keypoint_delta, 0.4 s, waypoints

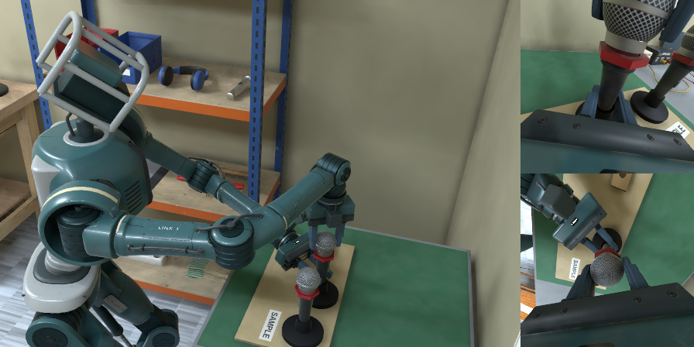R 186 834 1061, 0 100 1, 97 -1 24, 53. L 189 940 1057, 65 24 -72, -74 0 -67, 28. Base. Camera 1016, 2 52 85, 100 -3 0

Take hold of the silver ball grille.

R501500500515500558483501440 L499500499511501509493501493 B500500500
